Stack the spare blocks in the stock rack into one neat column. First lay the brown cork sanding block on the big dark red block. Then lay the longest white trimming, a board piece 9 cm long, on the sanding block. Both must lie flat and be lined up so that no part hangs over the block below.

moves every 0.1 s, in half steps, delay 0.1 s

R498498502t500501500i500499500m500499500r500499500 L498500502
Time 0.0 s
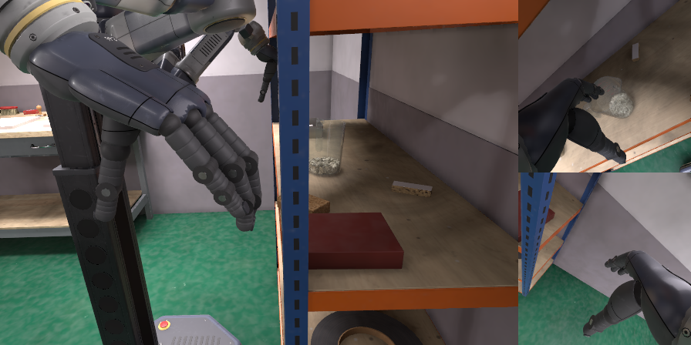C521 R482531308500600500600500499096t515488623i521606624m504606625r487607622l472604602e487484372 L515536478500600500400500501096t515512623i521394624m504394625r487393622l472396602e439534451

R490512501500500502500t500509501i500491501m500491500r500491500l500493504 L493506517500498498500
R476532496500500504500t500511501i500493501m500488500r500488500l500491505 L487516541500496494500
R461556495503498510500t500508501i500493501m500489500r500490500e490518479 L481528568501494490500
R452574498505496516500t500505500i500495500m500495500e488520477 L479540586501490486500
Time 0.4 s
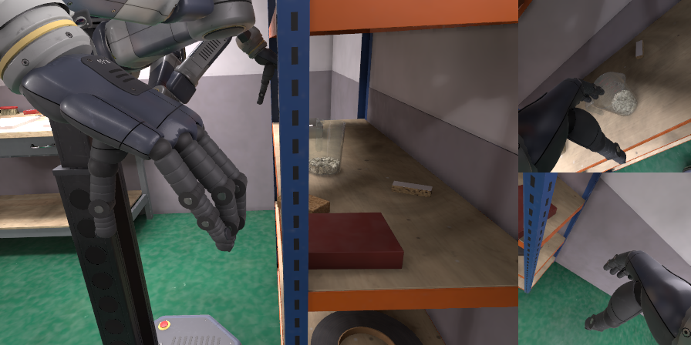C521 R479536307497600500600503499085t515497624i521598625m504597625r487597622l472597606e486486371 L513539484503600500400503499096t515512623i521394624m504394625r487393622l472396602e439537452

R446584504506494520500t500505501i500497500m500501500e494540480 L481548594501488486500
R445588512508494523500t500512501i500494501m500499500e499552484 L486550597503488486500
R448588522508494527500t499500500i500499500m500499500e506556496 L492552597503490484500
R448588530507494532500t500497499e515564509 L496554597503490484500
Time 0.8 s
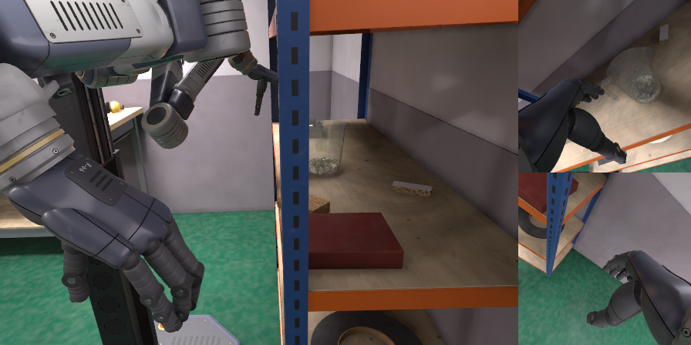C521 R467555308481598506598519504073t515506625i521592626m504594625r488594622l472595607e485493366 L511550504514599502401514491096t515512623i521394624m504394625r487393622l472396602e438548459

R457582544503494538500e529568534 L501556594503488484500e488530527
R468576555498492546500e543572563 L507556592501486484500e480548548
R479560562492490545500e549568586 L511558587501488484500e477554558
R491538567487492537500e544558599 L513556585503490486500
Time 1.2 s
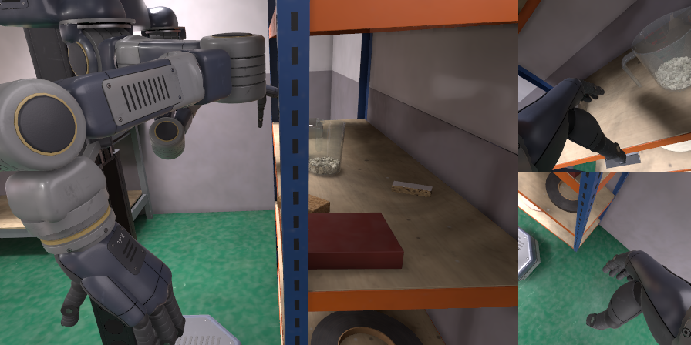C521 R458573318452587505587548509078t515500624i521593626m504593625r488594622l472595607e491508374 L512562524525597506405526483096t515512623i521394624m504394625r487393622l472396602e435559468

R499520568484496529500e534554604 L511546569501490488500
R507510566486498521500e524548602 L508532550501492490500
R515504565487500515500e518532603 L502518528502496494500
R519498569487502511500 L499508510
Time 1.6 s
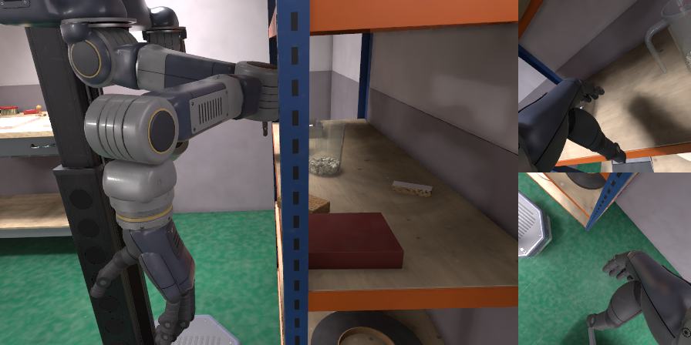C521 R458576332435576494576565505078t515500624i521593626m504593625r488594622l472595607e499520396 L515571538533594508409534477096t515512623i521394624m504394625r487393622l472396602e433564475

R524492570487502507500
R528488572488502505500
R530488572488500501500e490502603
R530488570488500497500e484496602
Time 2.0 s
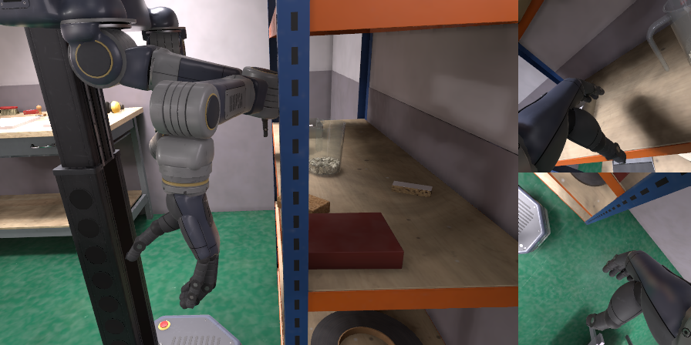C521 R464575347431571487572569498078t515500624i521593626m504593625r488594622l472595607e500524419 L515571539533594509409534477096t515512623i521394624m504394625r487393622l472396602e433565475

R530488572490500495500
R530488572491498493500
R530488572493496491500
R532490574493494487500e453490590
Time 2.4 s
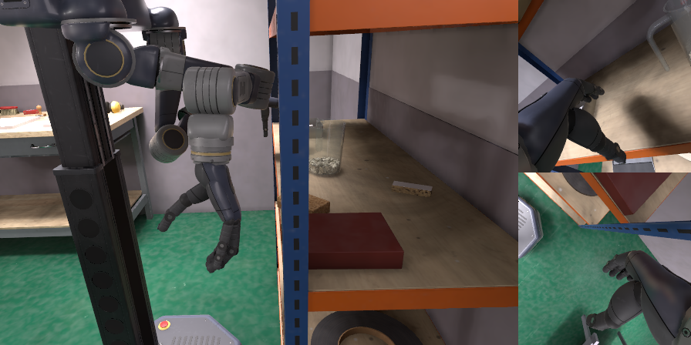C521 R471572362435573480575565493078t515500624i521593626m504593625r488594622l472595607e494524442 L515571539533594509409534477096t515512623i521394624m504394625r487393622l472396602e433565475

R538492575495492482500e447484590
R542492579498490478500e441484585
R551494582502486474500e436482577
R559496582506480471500e437478567
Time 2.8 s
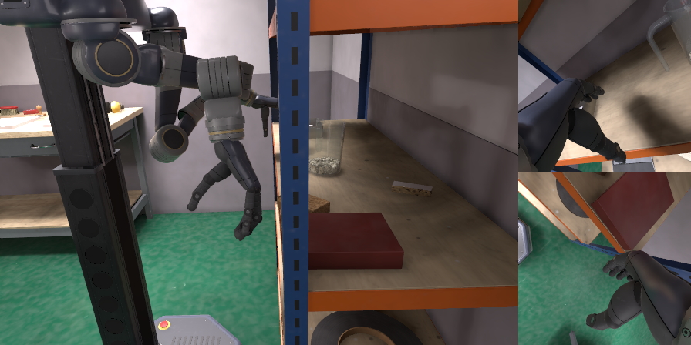C521 R481571379448581474584554497078t515500624i521593626m504593625r488594622l472595607e483521462 L515571539533594509409534477096t515512623i521394624m504394625r487393622l472396602e433565475

R564498577508476469500e444478553
R570500575512474469500
R570504575514470471500
R570508573514466473500
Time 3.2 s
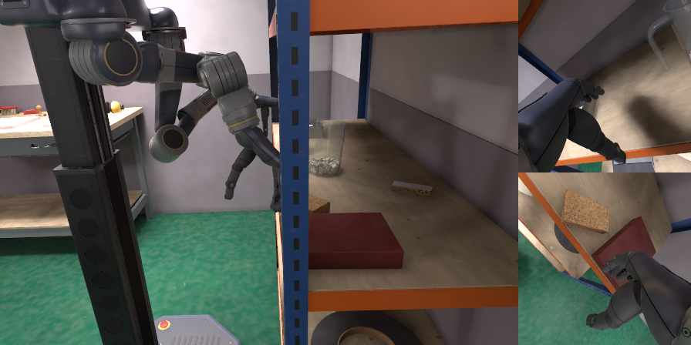C521 R497571396473592472593533517078t515500624i521593626m504593625r488594622l472595607e470517475 L515571539533594508409534477096t515512623i521394624m504394625r487393622l472396602e433565475

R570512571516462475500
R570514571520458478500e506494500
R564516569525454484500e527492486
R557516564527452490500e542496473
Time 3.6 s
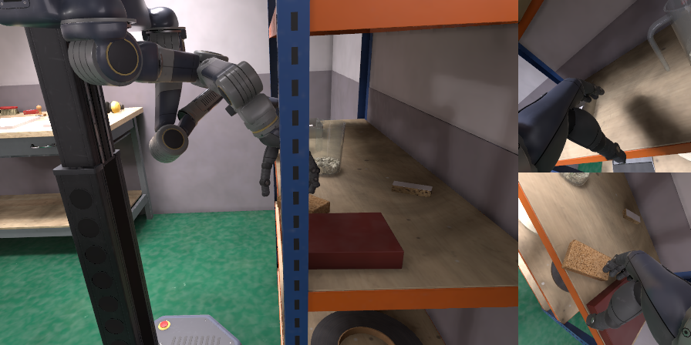C521 R513574413497598480587512547078t515500624i521593626m504593625r488594622l472595607e466516477 L515571539533594508409534477096t515512623i521394624m504394625r487393622l472396602e433565475

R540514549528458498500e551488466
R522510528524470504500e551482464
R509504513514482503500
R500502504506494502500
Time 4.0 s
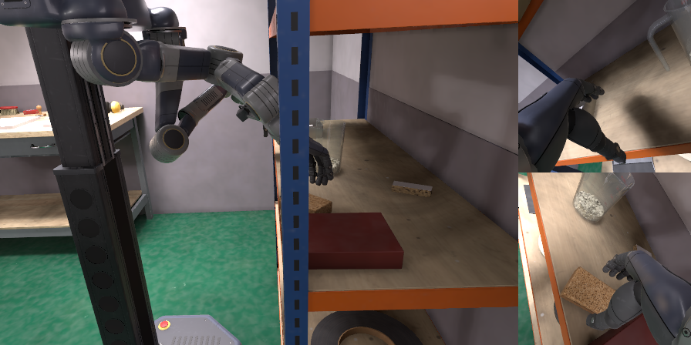C521 R522577423500600498571501571078t515500624i521593626m504593625r488594622l472595607e476514471 L515572539533594509409534477096t515512623i521394624m504394625r487393622l472396602e433565475

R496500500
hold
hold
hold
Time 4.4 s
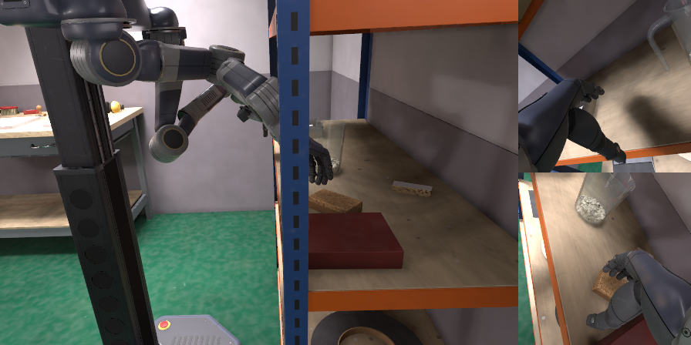C521 R522577423500600500570500571078t515500624i521593626m504593625r488594622l472595607e477514469 L515571539533594508409534477096t515512623i521394624m504394625r487393622l472396602e433565475

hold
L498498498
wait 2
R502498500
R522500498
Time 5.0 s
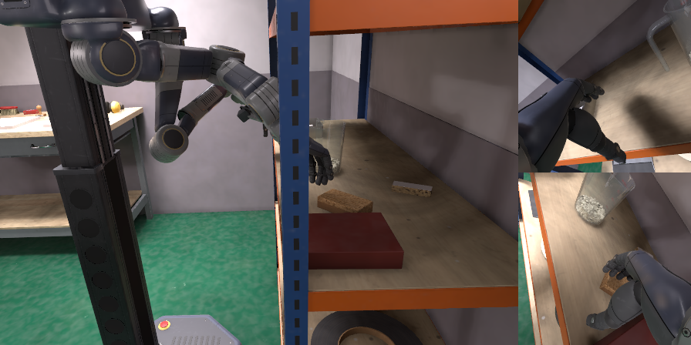C521 R522577423500600500570500571078t515500624i521593626m504593625r488594622l472595607e477514469 L515571539533594508409534477096t515512623i521394624m504394625r487393622l472396602e433565475

R546500494
R570500492500498500500e530496472
R584502491e537498461
R578512492e533506461
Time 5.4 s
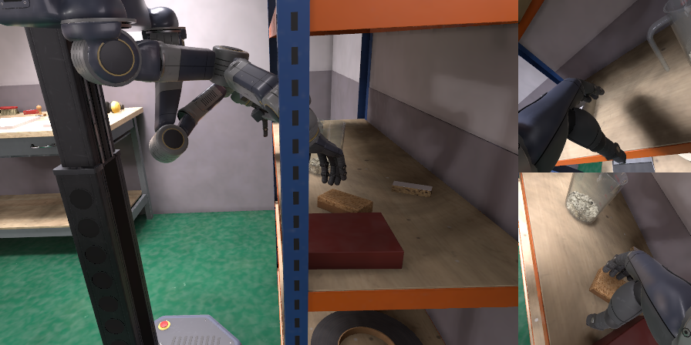C521 R531578422500600500570500572078t515500624i521593626m504593625r488594622l472595607e481514466 L515571539533594508409534477096t515512623i521394624m504394625r487393622l472396602e433565475

R560524493e524510470
R530532498500500498500
R506536500t500503500i500497500m500497500r500497500l501498501
R498534500t500507501i500498500m500499500l501497501
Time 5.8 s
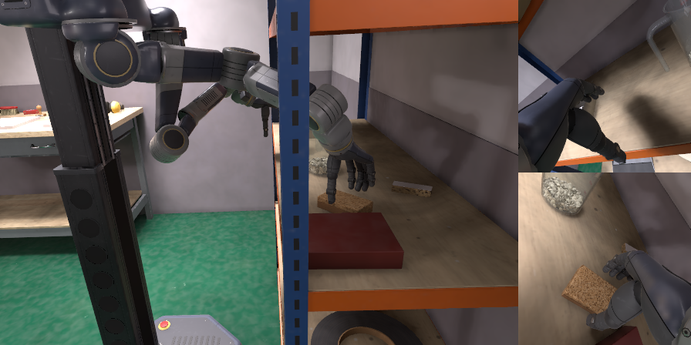C521 R545583421499600500569501572078t515500624i521593626m504593625r488594622l472595607e486516459 L515571538533594509409534477096t515512623i521394624m504394625r487393622l472396602e433565475

R498530500t500503500i500498500m500498500l500498501
R498516500m500499500r500499500
hold
Rt500499500
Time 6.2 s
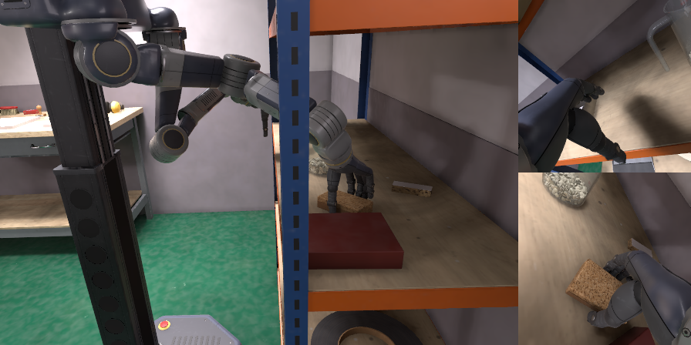C521 R545589421500600500569500572072t515504624i521591625m504591625r488591622l472593608e486519458 L515571539533594509409534477096t515512623i521394624m504394625r487393622l472396602e433565475

Rt500505500i500496500m500496500r500496500l501496501
Rt500511500i500489500m500488500r500488500l501488501
Rt500511500i500489500r500488500l500493501
Rt500505500i500498500m500499500r500495500l500496500
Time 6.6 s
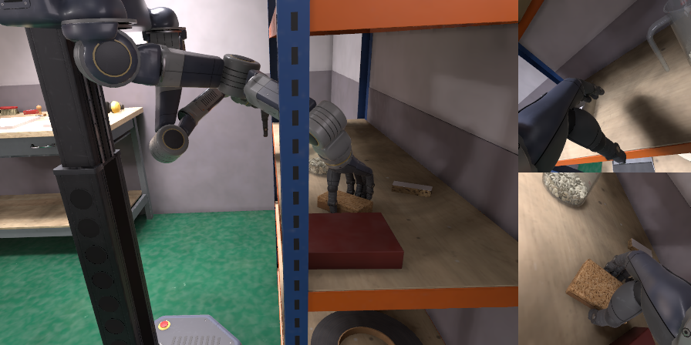C521 R545589421500600500569500572059t515510624i521584626m504584626r488584622l473585609e486519458 L515571539533594509409534477096t515512623i521394624m504394625r487393622l472396602e433565475

Rt501513499i500497500m500501499r500499500
Rt501522497i500493499m500499499r500498500l500499500
Rt501522497i500490499m500495499
Rt500522497i500486499m500492499l500497500
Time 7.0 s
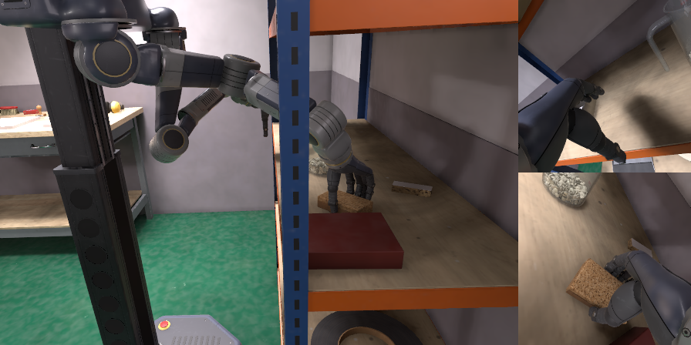C521 R545589421500600500569500572057t516513624i521585625m504584625r487583622l473583609e486519458 L515571539533594509409534477096t515512623i521394624m504394625r487393622l472396602e433565475

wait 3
Rt499523497
R496498498
hold
hold
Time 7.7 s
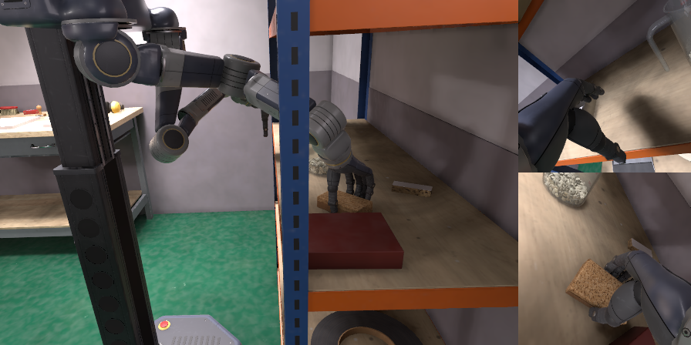C521 R545589421500600500569500572057t515512624i521584625m504583625r487583622l473581609e486519458 L515571539533594509409534477096t515512623i521394624m504394625r487393622l472396602e433565475

hold
R498472500e502482502
R496444500500502500500e501468508
R496438498500516500500e495468514
R495450492500530500500e488468523
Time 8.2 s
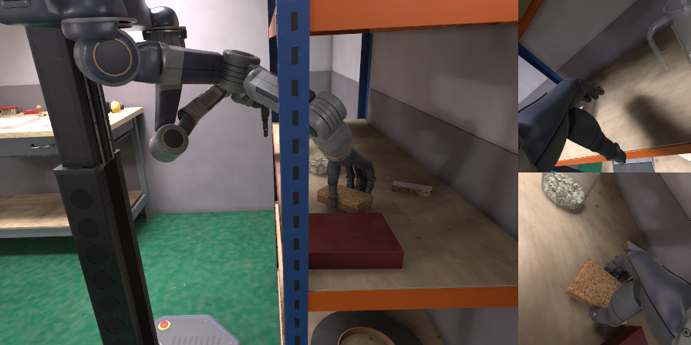C521 R545583421500600500570500572057t515512624i521584625m504583625r487583622l473581609e486516459 L515571539533594509409534477096t515512623i521394624m504394625r487393622l472396602e433564475

R495468490500538500500
R495486488500544500500
R495494488500544500500
R495496488500544500500e476490526
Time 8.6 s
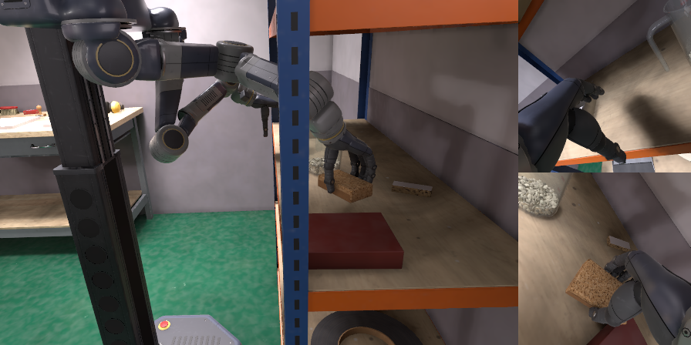C521 R544576419500600500587500550057t515512624i521584625m504583625r487583622l473581609e483511465 L515571539533594508409534477096t515512623i521394624m504394625r487393622l472396602e433565475

R495494490500544500500e476488524
R495494488498544500500e474486526
R495496488498544500500
R495494490500544500500
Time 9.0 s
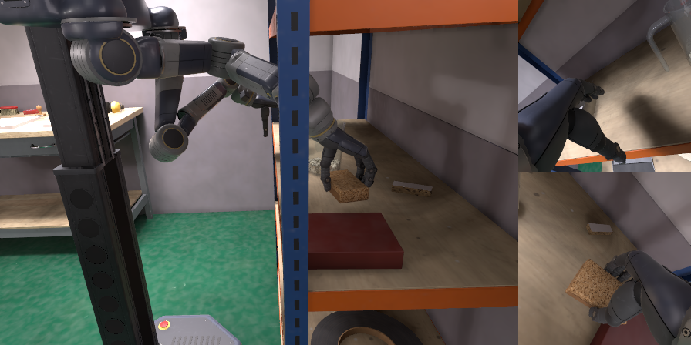C521 R543575416500600500598500518057t515512624i521584625m504583625r487583622l473581609e477508470 L515571538533594508409534477096t515512623i521394624m504394625r487393622l472396602e433565475

R495494488500544500500
R495496488500544500500e477486518
R493494489500544500500e481478516
R493494489500544500500e483482513
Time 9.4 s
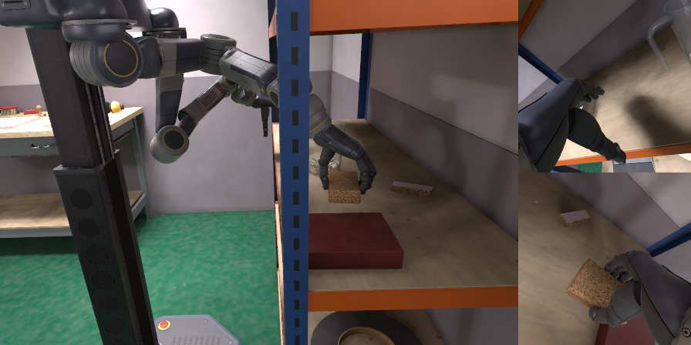C521 R543574414500600500599500484057t515512624i521584625m504583625r487583622l473581609e472506475 L515571539533594509409534477096t515512623i521394624m504394625r487393622l472396602e433565475

R495496486498544500500e485484509
R495494486498544500500
R495494486500544500500 L498500498
R493496483500544500500
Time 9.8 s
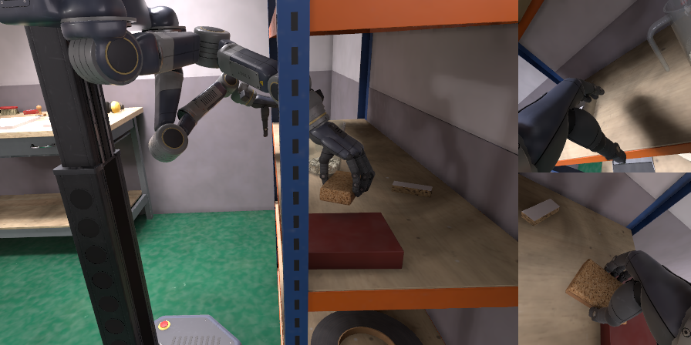C521 R542573411500600500588500453057t515512624i521584625m504583625r487583622l473581609e468502477 L515571539533594509409534477096t515512623i521394624m504394625r487393622l472396602e433564475

R492496479500544500500
R492496479500546500500
R490494475500546498500
R488496469500544500500t498523496r501496499
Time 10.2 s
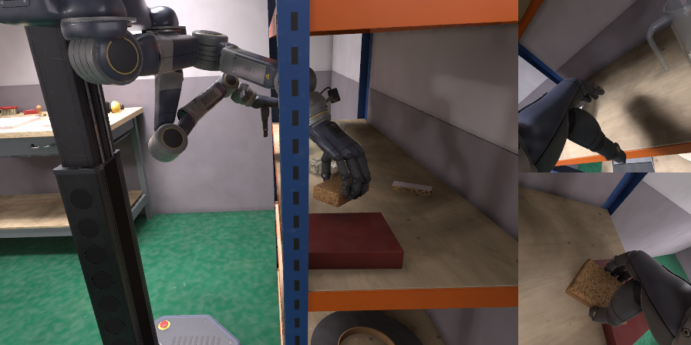C521 R541572407500600500567500426057t515512624i521584625m504583625r487583622l473581609e467505478 L515571538533594508409534477096t515512623i521394624m504394625r487393622l472396602e432564475

R487496463500544500500e519522486
R487498457500546500500
R484498447500546500500
R481500439500544500500
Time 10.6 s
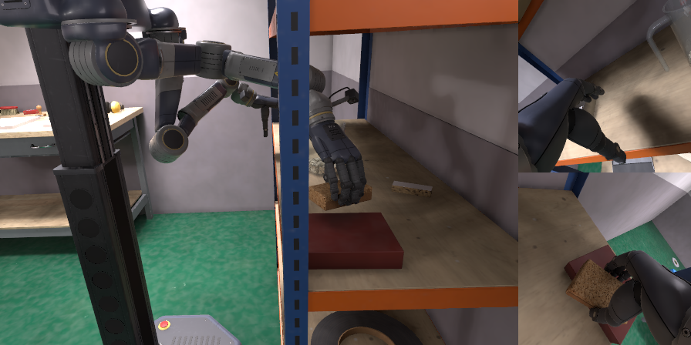C521 R538572399500600500539500408057t514512624i521583625m504583625r488582621l473582609e470511476 L515571538533594508409534477096t515512623i521394624m504394625r487393622l472396602e433565475

R481504439500542498500e536516469
R482508447500538500500e536512467
R487510463500530500500e526514474
R492512479500522500500e519512480
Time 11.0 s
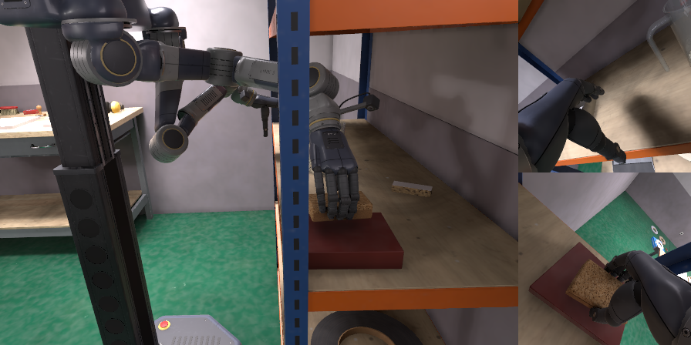C521 R535573386500600500505500400057t514512624i521583625m504583625r488582621l473582609e478516468 L515571538533594509409534477096t515512623i521394624m504394625r487393622l472396602e433565475

R495508490
Rt500523496i499488499r500497500
R498498500500500500500
hold
R498500500
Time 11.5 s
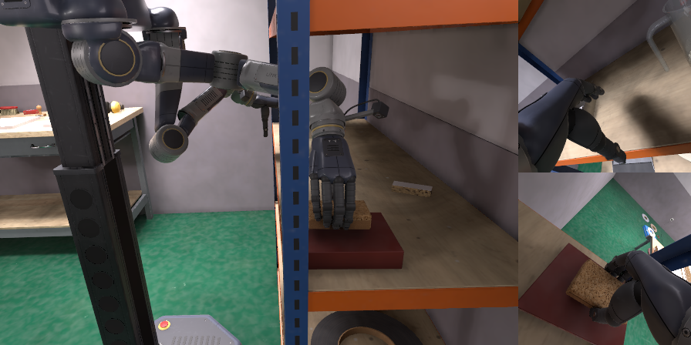C521 R534575384499600500498500400057t514512624i521583625m504583625r488583622l473582609e479516467 L515571538533594508409534477096t515512623i521394624m504394625r487393622l472396602e433565475

R498510500
R500520500
R500522498
R498520496500502498500t500518498i500491500m501496500r500497500l499499500
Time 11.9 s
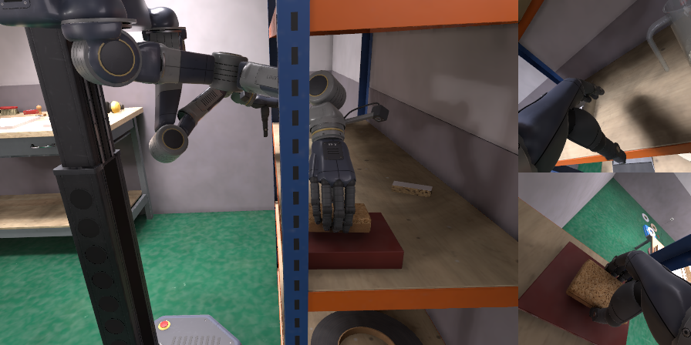C521 R534577384500600500498500400057t514512624i520583625m504583625r488583622l473582609e479518467 L515571538533594509409534477096t515512623i521394624m504394625r487393622l472396602e433565475

R498512498t500506500i500497500m500498500r500499500l500499500
R498504500500500500500t500499500i500501500m500501500r500501500l500501500
Rt500498500i500502500m500502500r500502500
Rt500497500i500503500m500503500r500504500l501501500
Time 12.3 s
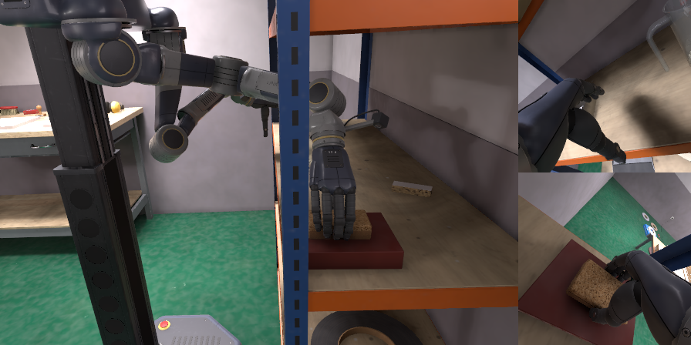C521 R534580383500600500497500400059t515510624i520584626m504584625r487583622l472582609e479520466 L515571538533594509409534477096t515512623i521394624m504394625r487393622l472396602e433565475

Rt500496500i500504500m500504500r500505500l500504500
Rt500489500i500510500m500510500r500510500l500513498
Rt500491500i500507500m500508500
Rm500505500
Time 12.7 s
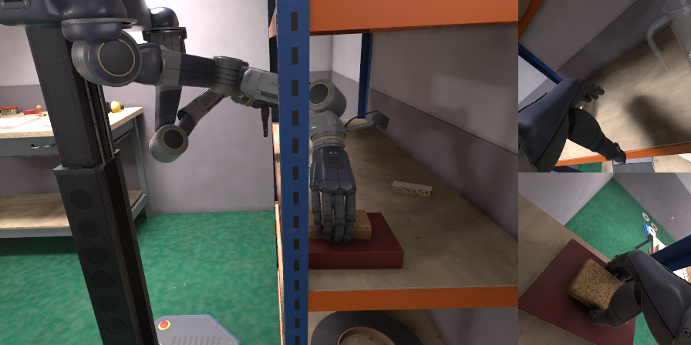C521 R534580383500600500497500400069t515505624i521590626m504589625r487589622l472588609e479520466 L515571538533594509409534477096t515512623i521394624m504394625r487393622l472396602e433565475

hold
hold
hold
R498480500
R498460500
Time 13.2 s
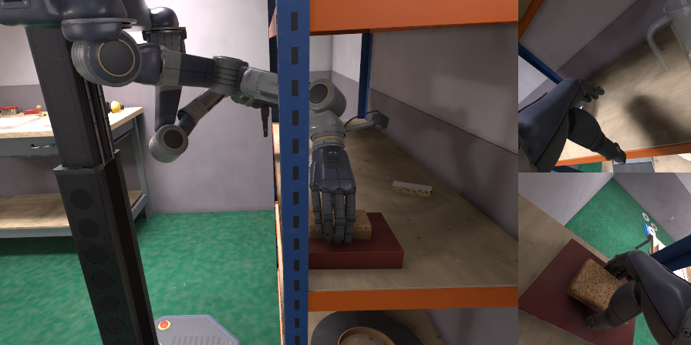C521 R534580383500600500497500400080t515499624i521594626m504594625r487595622l473594607e479520466 L515571538533594509409534477096t515512623i521394624m504394625r487393622l472396602e433565475

R498448500498494498500e499472508
R500444502496484496500t500504500i500497500m500496500r500496500l500496502e491472515
R509452509489468491500t500512500i500489500m500488500r500488500l500489502e476480526
R518468519483452487500i500489500m500488500e461490535
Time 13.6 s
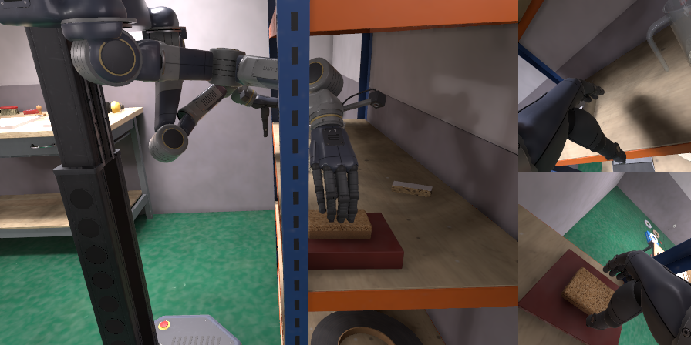C521 R535569384502600497506497400076t515501624i521592626m504592625r487593622l473592608e478515468 L515571538533594509409534477096t515512623i521394624m504394625r487393622l472396602e433565475

R531484536486446481500t500502500i501500500m501500500r500495500l499498500
R544494549492446477500t501509500i500497500m500498500r500497500l499499500
R546502553495450482500t501500500i500501500m500499500
R542508551495454492500t501508500i500494500m500495500l500498500e492480507
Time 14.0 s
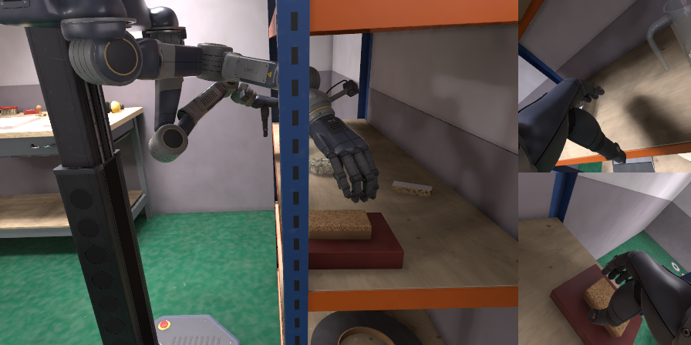C521 R544566392519598492543485411059t515511625i521585626m504585625r487583622l472585609e470512475 L515571539533594508409534477096t515512623i521394624m504394625r487393622l472396602e433565475

R542514547496456500500t499500500i500498500e506480498
R540516545496458504500t500505500e511488493
R540514543494456506500t500499500i500499500
R541512541492454507500
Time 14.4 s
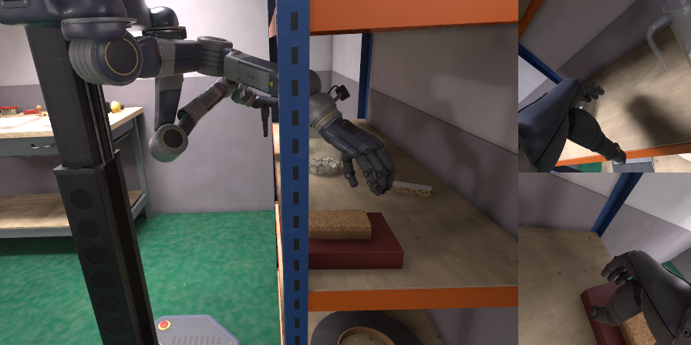C521 R553569403520598496570483430052t515514625i521582626m504582626r487582622l472584609e470508476 L515572538533594508409534477096t515512623i521394624m504394625r487393622l472396602e433564475

R543512541488452505500
R545512543486450503500
R545512543486448501500e515536483
R548512544484446501500e518536478
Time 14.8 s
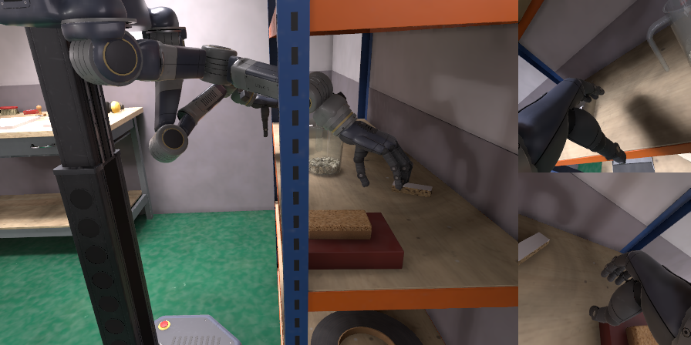C521 R564572412518598494591481462053t515513625i521582626m504582626r487582622l472584609e472513474 L515571538533594508409534477096t515512623i521394624m504394625r487393622l472396602e433565475

R548512544484442499500e520540474
R546512545484438499500e522542470
R546512545484436499500e525538464
R544512547482434499500e531532457
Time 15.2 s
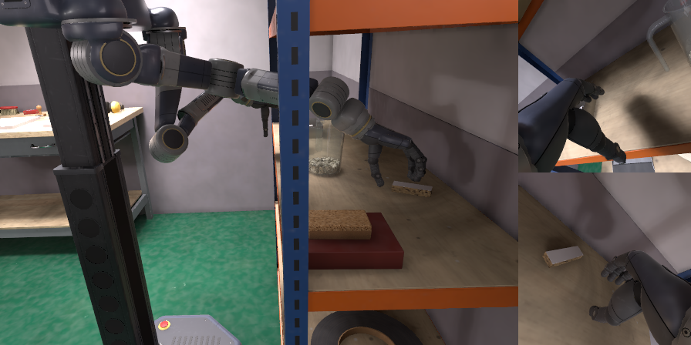C521 R575575422521597490598480508053t515513625i521582626m504582626r487582622l472584609e476521469 L515571538533594508409534477096t515512623i521394624m504394625r487393622l472396602e433565475

R540512545482432497500e536520453
R536512543484432497500e540512449
R531510542484432499500e542504445
R529510542482432499500e543498440
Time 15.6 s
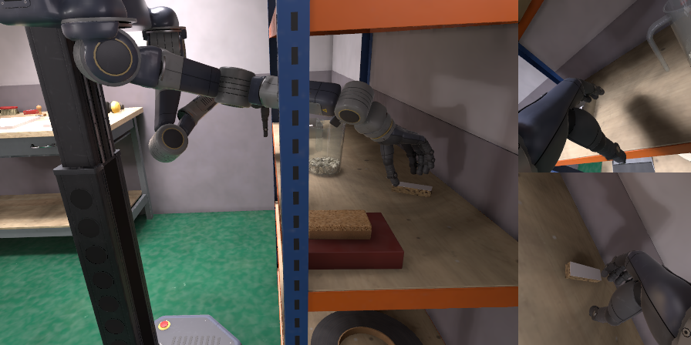C521 R585578433527596489577485563053t515513625i521582626m504582626r487582622l472584609e486526456 L515571538533594508409534477096t515512623i521394624m504394625r487393622l472396602e433564475

R525508536484438499500
R520506530488448501500
R514502521494462500500
R507500511498476500500
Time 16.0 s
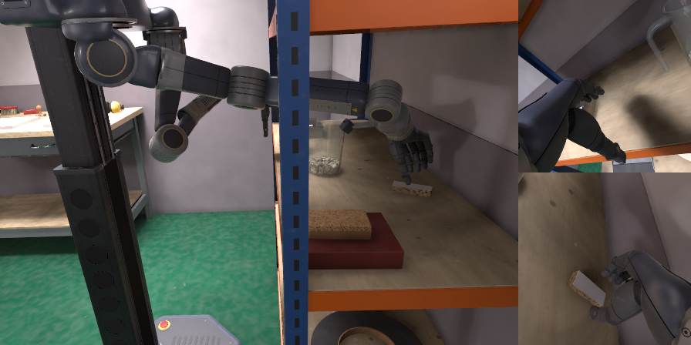C521 R590580440531595491546493588053t515513625i521582626m504582626r487582622l472584609e493525444 L515571538533594508409534477096t515512623i521394624m504394625r487393622l472396602e433565475

R500500504500490500500
R498498500500498500500
hold
hold
R498520500
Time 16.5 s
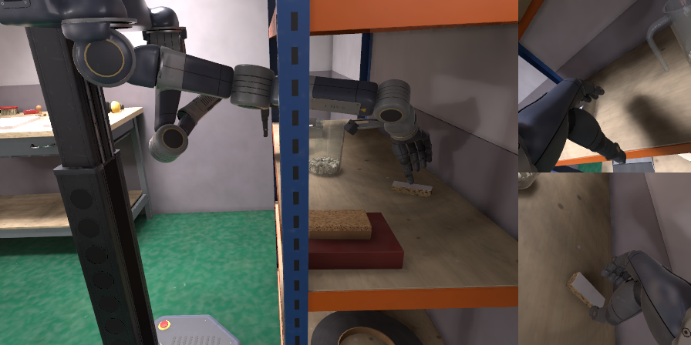C521 R591580441531595493542494591053t515513625i521582626m504582626r487582622l472584609e495524441 L515571538533594509409534477096t515512623i521394624m504394625r487393622l472396602e433565475

R498540502t500503500i500496500m500496500r500496500l500497500
R498544500t500505500i500497500m500498500
R498534500t500503500i500497500m500497500l500497500
R498518500t500506499i500497499m500498499
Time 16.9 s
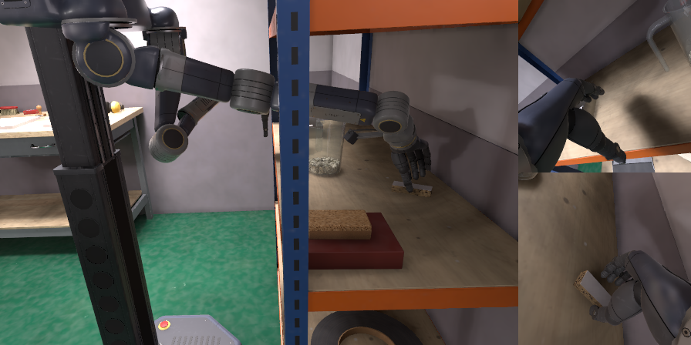C521 R591587441531595493542493591049t515515625i521579626m504579626r487579622l473582609e494527439 L515571538533594509409534477096t515512623i521394624m504394625r487393622l472396602e433565475

Rt500499500i500499500m500499500
hold
Rt500503500i500496500m500496500r500496500l500496500
Rt500511500i500488500m500488500r500488500l500488500
